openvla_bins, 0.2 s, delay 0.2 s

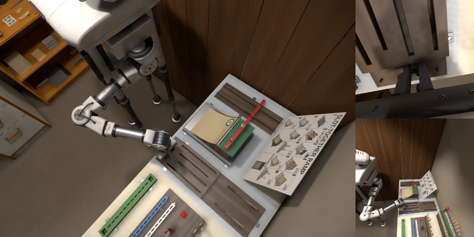R -49 178 1139, 9 39 92, -66 71 -24, 15. Base. Camera 1106, -9 -40 -91

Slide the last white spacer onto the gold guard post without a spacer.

134 119 109 129 130 133 21 128 128 128
